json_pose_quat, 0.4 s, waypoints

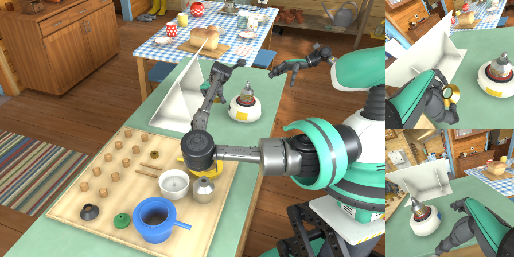R 650 -106 141, -27 71 -65, 92 39 4, 96, tips 15 -12 123, 21 106 124, 4 106 125, -13 107 122, -28 104 102. L 571 257 161, 0 -24 -97, -98 -19 5, 32, tips 16 -15 108, 16 -79 109, 6 -45 63, -10 -42 56, -22 -42 51. Base. Camera -385 715 858, 73 -27 -63, -35 -94 0
{"right": {"position": [0.650, -0.106, 0.141], "rotation": [0.339, -0.495, -0.762, -0.245], "gripper": 0.096, "thumb": [0.015, -0.012, 0.123], "index": [0.021, 0.106, 0.124], "middle": [0.004, 0.106, 0.125], "ring": [-0.013, 0.107, 0.122], "little": [-0.028, 0.104, 0.102]}, "left": {"position": [0.571, 0.257, 0.161], "rotation": [0.092, 0.767, -0.630, 0.075], "gripper": 0.032, "thumb": [0.016, -0.015, 0.108], "index": [0.016, -0.079, 0.109], "middle": [0.006, -0.045, 0.063], "ring": [-0.010, -0.042, 0.056], "little": [-0.022, -0.042, 0.051]}, "base": [0.000, 0.000, 0.000]}

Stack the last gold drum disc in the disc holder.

{"right": {"position": [0.650, -0.106, 0.140], "rotation": [0.339, -0.495, -0.762, -0.244]}, "left": {"position": [0.619, 0.118, 0.184], "rotation": [0.108, 0.651, -0.748, 0.061], "gripper": 0.017, "thumb": [0.016, -0.029, 0.105], "index": [0.018, -0.065, 0.105], "ring": [-0.010, -0.042, 0.057], "little": [-0.021, -0.041, 0.052]}}
